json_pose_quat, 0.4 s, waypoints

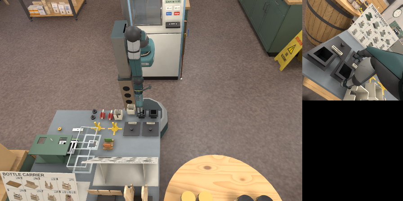R 51 -406 849, -2 0 -100, -3 -100 0, 74, tips 15 2 124, 24 91 125, 7 91 125. Base. Camera 217 -1340 2067, -6 64 -76, 100 3 -5
{"arm": {"position": [0.051, -0.406, 0.849], "rotation": [0.000, -1.000, 0.017, 0.008], "gripper": 0.074, "thumb": [0.015, 0.002, 0.124], "index": [0.024, 0.091, 0.125], "middle": [0.007, 0.091, 0.125]}, "base": [0.000, 0.000, 0.000]}

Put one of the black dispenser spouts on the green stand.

{"arm": {"position": [0.051, -0.406, 0.823], "rotation": [0.000, -1.000, 0.017, 0.007], "gripper": 0.075, "index": [0.023, 0.090, 0.125]}}
